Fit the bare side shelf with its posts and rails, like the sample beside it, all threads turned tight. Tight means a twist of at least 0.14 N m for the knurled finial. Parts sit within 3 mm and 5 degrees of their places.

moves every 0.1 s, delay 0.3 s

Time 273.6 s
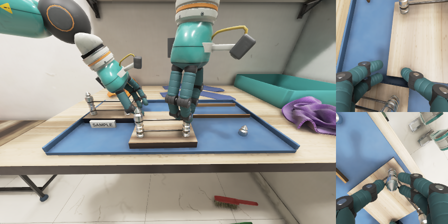C527 R510527303500600500454500411023t500479646i512518646m488519647e584466298 L479537330543587526507525403028t500523646i512478647m488478647e388476281 E499528

R499500500500446500500
R500500500500446499500
R500500500500445499500 Lt500503501
R500500500500445500500
R500500500500446500500
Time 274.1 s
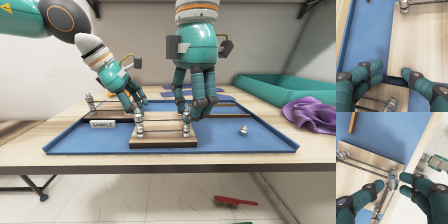C527 R509527303500600500560500420023t500479646i512520646m488519647e584465298 L479537331543587526508525403028t500523646i512478647m488478647e388476281 E499528

R500500500500446500500e500496500
R500500500500445500500
R500500500500445500500
R500501500499445500500
R500501500500446500500
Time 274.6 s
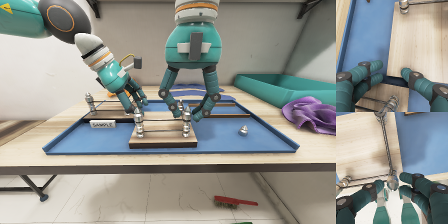C527 R509527302500600500600500500023t500479646i512520646m488519647e584464298 L479537330543587526507525403028t500523645i512478647m488478647e388476281 E499528

R500500500500446500500
R501500500500445499500
R501500500500445500500e500496500 Lt500504500
R500500500500446500500
R500500501500446500500
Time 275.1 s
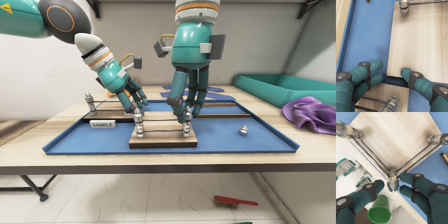C527 R509527302500600500551500586023t500479646i512520646m488519647e584464298 L479537330543587526507525403028t500523645i512478647m488478647e388476281 E499528

R500500501500445500500
R501500501500445500500 Lt500503502
R501500500500446499500
R500501500500446499500
R500501501500450500500e500497500
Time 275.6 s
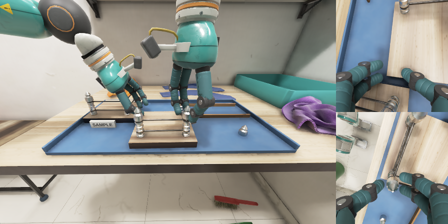C527 R510527302500600500452500588023t500479646i512520646m488519647e584463298 L479537331543587526508525403028t500523644i512478647m488478647e388476281 E499528

R500500501500468500500
hold
hold
hold
Rt500506500i500495500m500495500
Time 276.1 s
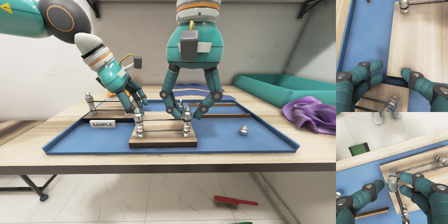C527 R510527302500600500402500519023t500479646i512520646m488519647e584463298 L479537330543587526508525403028t500523645i512478647m488478647e388476281 E499528

hold
Rm500495500
Rt500501500i500495500m500495500
Ri500495500m500495500
Ri500495500m500499500
Rt500500499i500495500
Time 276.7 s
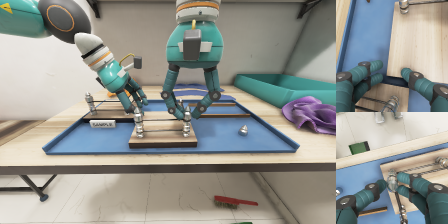C527 R510527302500600500402500518015t500483646i512515647m488515647e584463298 L479537330543587526508525403028t500523645i512478647m488478647e388476281 E499528

Rt500506498i500498499m500496498
Rt500511496i500495497m500492497
Rt500513495i500493496m500490496
R500501501500512500500m500491497 Lt500503502
R500500500500534500500t500511496
R500500500500550500500i500494498m500491497
R500500500500555501500
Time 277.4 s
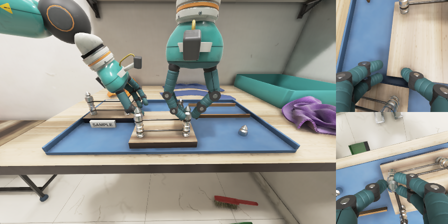C527 R510527302500600500402500518010t500484645i512511646m488513647e584463298 L479537331543587526508525403028t500523645i512478647m488478647e388476281 E499528

R500500501500556501500
R500501501500556500500e499498500
R499501500500556500500
R500500500500556500500t500512495i500493497m500489496 Lt500503501
R500500500500555501500t500513494i500492496m500488495 Lt500503500
